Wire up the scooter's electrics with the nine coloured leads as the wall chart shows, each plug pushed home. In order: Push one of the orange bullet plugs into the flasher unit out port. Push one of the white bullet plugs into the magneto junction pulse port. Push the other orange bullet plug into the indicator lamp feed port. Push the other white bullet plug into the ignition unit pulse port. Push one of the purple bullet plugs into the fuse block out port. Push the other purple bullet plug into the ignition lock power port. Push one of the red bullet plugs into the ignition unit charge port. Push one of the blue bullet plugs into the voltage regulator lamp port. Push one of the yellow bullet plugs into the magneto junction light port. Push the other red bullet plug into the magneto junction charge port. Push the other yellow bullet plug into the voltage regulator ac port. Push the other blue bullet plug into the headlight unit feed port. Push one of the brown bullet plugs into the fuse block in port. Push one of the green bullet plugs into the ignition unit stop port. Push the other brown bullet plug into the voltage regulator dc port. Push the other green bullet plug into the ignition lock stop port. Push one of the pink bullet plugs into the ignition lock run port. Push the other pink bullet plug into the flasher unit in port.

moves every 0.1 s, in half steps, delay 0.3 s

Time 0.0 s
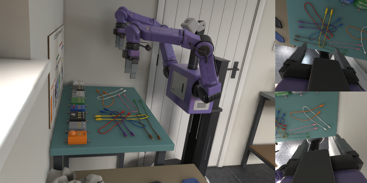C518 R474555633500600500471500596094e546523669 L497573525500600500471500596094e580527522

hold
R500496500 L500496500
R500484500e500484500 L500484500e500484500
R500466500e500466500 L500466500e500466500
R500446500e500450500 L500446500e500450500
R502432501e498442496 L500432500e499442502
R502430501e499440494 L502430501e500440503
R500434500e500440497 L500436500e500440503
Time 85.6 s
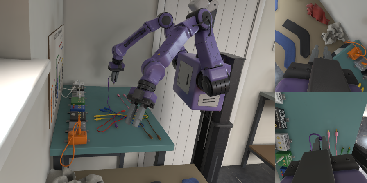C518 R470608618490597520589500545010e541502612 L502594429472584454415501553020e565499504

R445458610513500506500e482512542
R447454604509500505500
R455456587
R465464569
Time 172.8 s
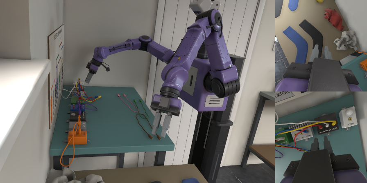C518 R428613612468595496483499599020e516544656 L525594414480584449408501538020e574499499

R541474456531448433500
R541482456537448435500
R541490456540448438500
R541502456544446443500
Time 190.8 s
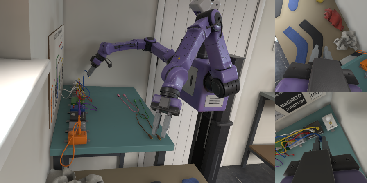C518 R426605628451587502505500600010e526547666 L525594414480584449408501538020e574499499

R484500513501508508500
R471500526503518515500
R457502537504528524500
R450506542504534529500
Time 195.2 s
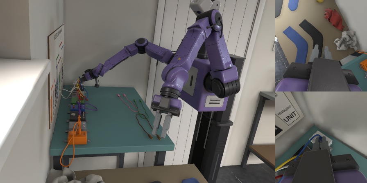C518 R408623642428556540548500588010e512549653 L525594414480584450408501538020e574499499

hold
hold
R504498498
R515488491
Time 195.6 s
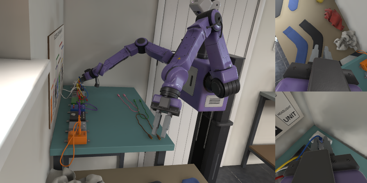C518 R408623643428557540548500588016e512549653 L525594414480584449408501538020e574499499

R531476481
R554462462498502499500
R575454442497502495500
R590452421494506488500e525474517
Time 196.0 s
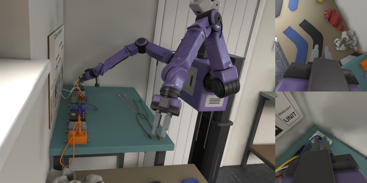C518 R409622642428557540548500588016e513549654 L525594414480584449408501538020e574499499

R595454405489510478504e515470504
R597460393484514472500
R596466385479518465500
R597470380477518461500
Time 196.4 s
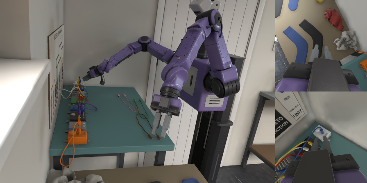C518 R420615633430560539550500587016e517546658 L525594414480584449408501538020e574499499

R598472376474520459500e483448448
R598474373473520460500e483452445
R598476373470522460500e484456443
R599480372470522460500e485460442
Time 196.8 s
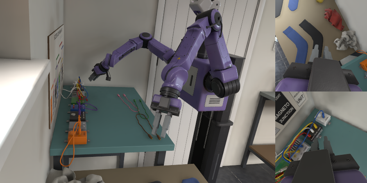C518 R435610616445575537557500582020e517539655 L525594414480584449408501538020e574499498

R597482370467522461500e487464443
R599484369467520461500e487470446
R600486367465520461500e488476451
R601488366463520463500e487482456
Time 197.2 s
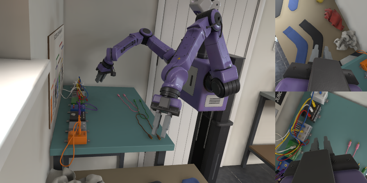C518 R451606594468590529567500574020e514531644 L525594414480584449408501538020e574499499

R601490366462522464500e487490459
R601490366461522466500e488494464
R601492366461522466500e487500469
R601492366460522467500e484506472
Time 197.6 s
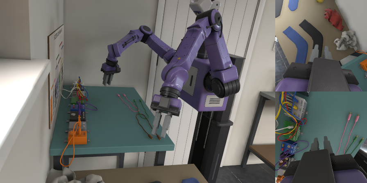C518 R464604577486598516573499568020e513528639 L525594414480584449408501538020e574499499

R601494366458522469500e485510475
R601496366457522468500e482514478
R601498366456522469500e482518478
R601502366454522471500e479522478
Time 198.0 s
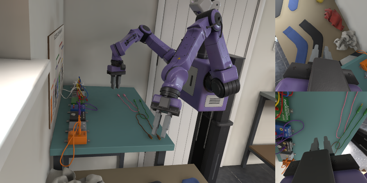C518 R480603556504600496581499559020e511527633 L525594414480584449408501538020e574499499

R598506366455524473500e478526477
R599510369453524475500e479524472
R599514369453522475500e483512461
R599516369452522477500e489500447
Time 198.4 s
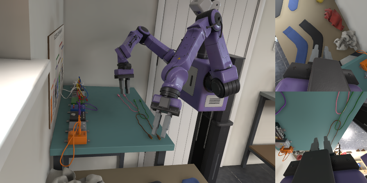C518 R495603536517595473587498550020e508529629 L525594414480584449408501538020e574499499

R596520372452522479500e492494434
R590530380457520483500e494492418
R582540389464516487500e496496407
R566552409476512491500
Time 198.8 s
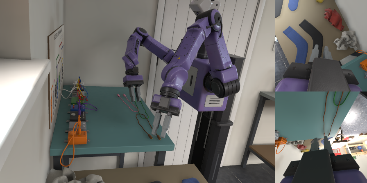C518 R510605516524583449592498539020e506531623 L525594414480584449408501538020e574499499

R547558430484508495500
R528556453
R517546470
R508530484
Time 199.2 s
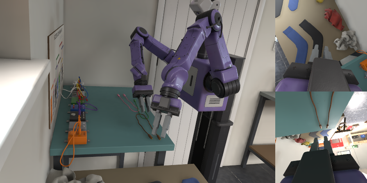C518 R522611499524571434595498532020e505530610 L525594414480584449408501538020e574499499

R503516493
hold
hold
hold
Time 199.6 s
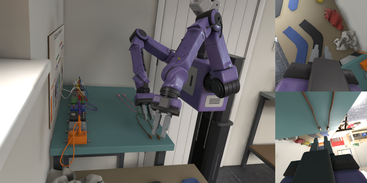C518 R525618494524569432595498531020e504532601 L525594414480584449408501538020e574499499

R504512485499498502500
R508526471499494504500
R513542456501492506500
R513554449502490504500
R514558454503490503500
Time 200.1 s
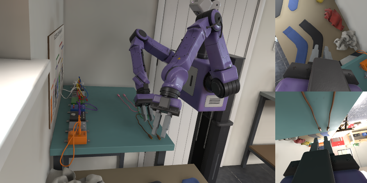C518 R525619494524569432595498531020e504533600 L525594414480584449408501538020e574499499

R511556465502492501500
R506546479
R504534488
hold
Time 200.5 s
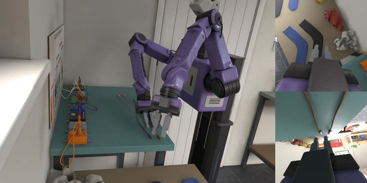C518 R527626487526570434593500536020e504539591 L525594414480584450408501538020e574499499

R501510498
hold
hold
hold
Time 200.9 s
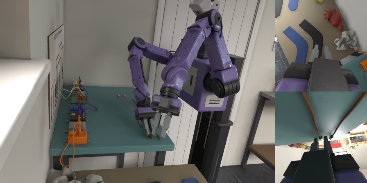C518 R528632484527570434593500538020e503544587 L525594414480584449408501538020e574499499

R500500500500500500480
hold
hold
hold
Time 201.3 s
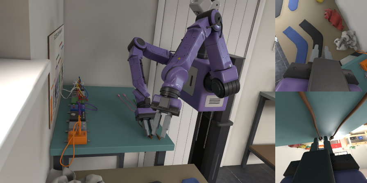C518 R528633484527570434593500538020e503544587 L525594414480584449408501538020e574499499

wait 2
R500476500
R497452503502498501500e503474515
R484418510511490506500e504460529
R468400520521478509500e505456535
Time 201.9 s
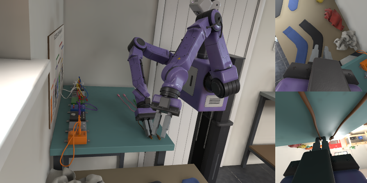C518 R528633484527570434593500538010e503544587 L525594414480584450408501538020e574499499

R437398536535464518500e507460529
R410408553545452527500e511466514
R389422567552444534500e515472497
R376436577554440541500e519474480
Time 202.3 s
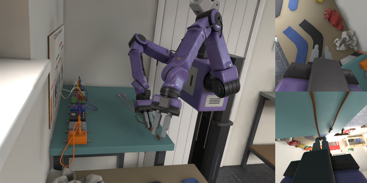C518 R525621486528575440590501543010e504539590 L525594414480584449408501538020e574499498

R369452582553440546500e520478472
R364462585549438550500
R360472587544438554500
R356478589540438558500
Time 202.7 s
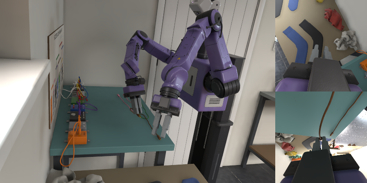C518 R509609496526592470574501567010e505534592 L525594414480584449408501538020e574499499

R353484589535438562500e509478508
R353488589531440564500e503482525
R352490591524440566500e495484547
R351492588520440568500e494484565
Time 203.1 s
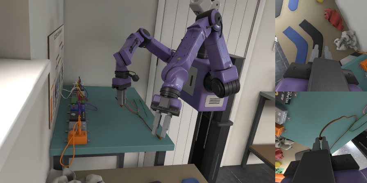C518 R487605509504600497548501588010e508530589 L525594414480584449408501538020e574499499

R351494588513440570500e490488582
R354496585507440568500e487496595
R360508580502442564500e483510600
R370522572499446558500e481524596
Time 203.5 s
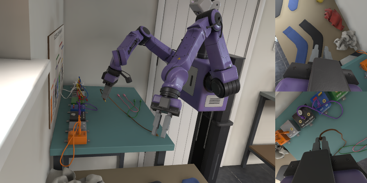C518 R465604522469595505518501598010e508528594 L525594414480584450408501538020e574499498

R393542555496458546500e479536573
R417558538496468533500e477546548
R447566521
R468566508
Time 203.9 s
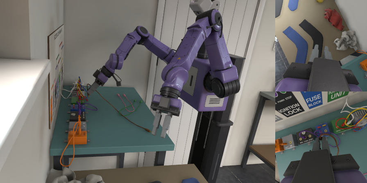C518 R443605534440579492488501599010e506528609 L525594414480584450408501538020e574499498

R483552502499496504500
R492538501
R497522500
hold
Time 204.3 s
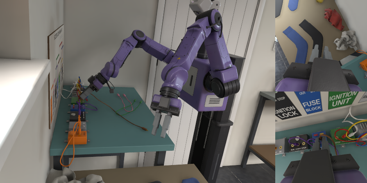C518 R434615538433573485478500597010e502535614 L525594414480584450408501538020e574499498

R500504500
hold
hold
hold
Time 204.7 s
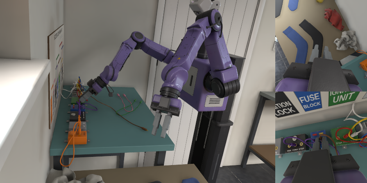C518 R433618538432572484477500597010e501537613 L525594414480584449408501538020e574499499

R499504502
R499508502
R499512502
R499516502
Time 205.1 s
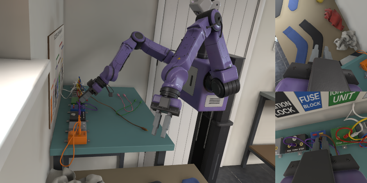C518 R433618538432572484477500597010e501537613 L525594414480584449408501538020e574499499

R500518500
R500518500
hold
R500512500
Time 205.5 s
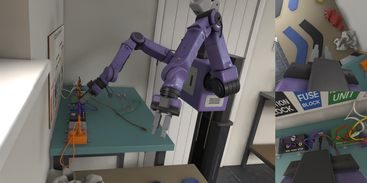C518 R433620538433572484477500597010e501538613 L525594414480584449408501538020e574499499

hold
hold
hold
R500512500
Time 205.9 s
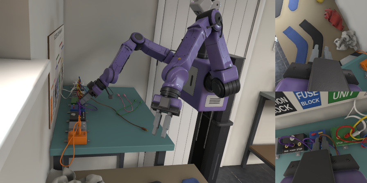C518 R433621538432572484477500597010e501539612 L525594414480584449408501538020e574499498

R500520500
R500528500
R500534500501500498500
R500534500
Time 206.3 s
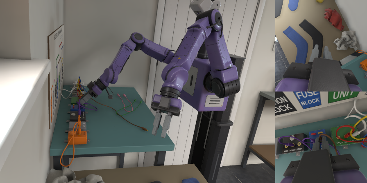C518 R433622538432571484477500597010e501539612 L525594414480584449408501538020e574499498

hold
hold
hold
hold
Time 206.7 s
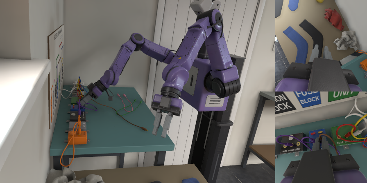C518 R433623538430570484477500597010e500540611 L526594414480584449408500538020e574499498

R500514500
R500504500
R500502500e499502507
Re499504507
hold
R500502500498500499510
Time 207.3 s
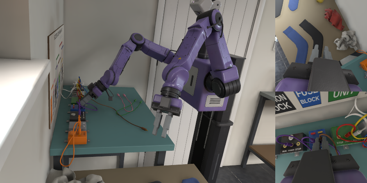C518 R433623538431570484477499597010e500540611 L525594414480584449408500538020e574499498

R500502500498500499506
hold
hold
R503498500
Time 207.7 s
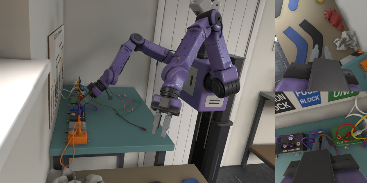C518 R433623538432571484477500597015e500540612 L525594414480584449408501538020e574499499

R515486504
R534468509500498497500
R560446521503492490500
R583430537505484478500
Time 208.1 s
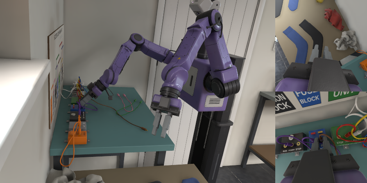C518 R433623538432572484477500597016e500540612 L525594414480584449408501538020e574499499

R601432554513472462500e540450597
R609440565520460447504e540470607
R613454574526452436500e535490600
R615464578530448432500e529502585
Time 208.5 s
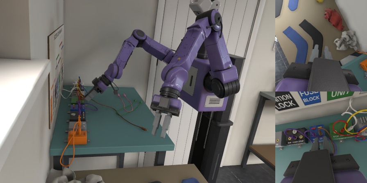C518 R444614543440578482471500596016e505532622 L525594414480584450408501538020e574499499

R618472580534446432500e522504559
R617476582540444435500e515500535
R618482583546444437500e510492513
R614486585549444439500e505486494
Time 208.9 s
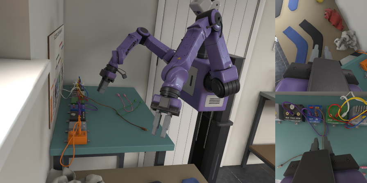C518 R459608553468593483452500587020e509530634 L525594414480584450408501538020e574499498

R613494586554446443500e502480478
R611500585557446449500e501476464
R610510584562446452500e496474451
R607518581565446458500e494474438
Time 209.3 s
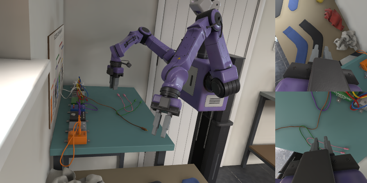C518 R477605566502600501428501570020e511530639 L525594414480584450408501538020e574499498

R601532579569446463500e487480425
R593546576568448467500
R574560568559456475500
R554568557545466483500
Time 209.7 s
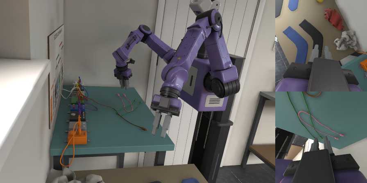C518 R494607579521591536412502547020e511526633 L525594414480584449408501538020e574499499

R533564542528478491500
R519554528514488496500e478532480
R510536516
hold
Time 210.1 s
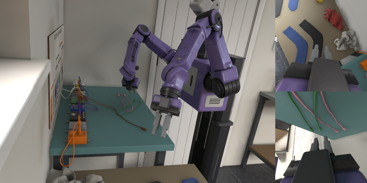C518 R505616589520573565404502526020e508526621 L525594414480584449408501538020e574499499

hold
hold
hold
R506512521500498503500
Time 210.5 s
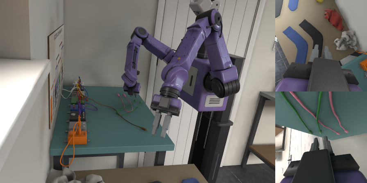C518 R507622592518570569403503523020e505530618 L525594414480584449408501538020e574499499

R513524541501498506500
R517542555501496506500
R516550554499496504500e492530535
R513550539e489534527
R507542523
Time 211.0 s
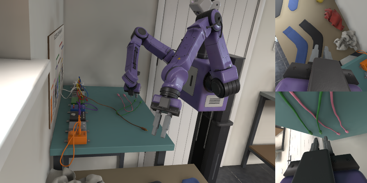C518 R507623594517570569403502522020e505531620 L525594414480584450408501538020e574499499

R504528511
hold
hold
hold
